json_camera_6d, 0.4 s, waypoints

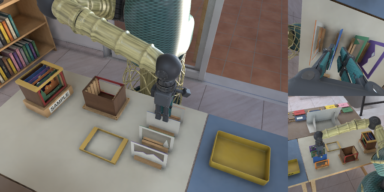R 75 69 875, 0 68 73, -39 67 -63, 20. Camera 804, 0 -69 -73
{"arm": {"position": [0.075, 0.069, 0.875], "rotation": [0.922, 0.279, -0.268, -0.386, 0.674, -0.630], "gripper": 0.020}}

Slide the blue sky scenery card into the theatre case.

{"arm": {"position": [0.075, 0.076, 0.884], "rotation": [0.921, 0.281, -0.269, -0.389, 0.673, -0.629], "gripper": 0.020}}
